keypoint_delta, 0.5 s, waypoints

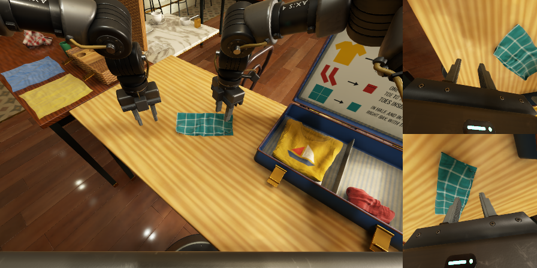R 76 437 434, -4 100 -3, 50 0 -86, 43. L -179 421 391, 0 100 0, 92 0 39, 40. Base. Head 0 52. Camera 556, 0 79 61, 100 0 0

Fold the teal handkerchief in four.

R469514529482500485531500519 L486487494497501500497500500 B500500500
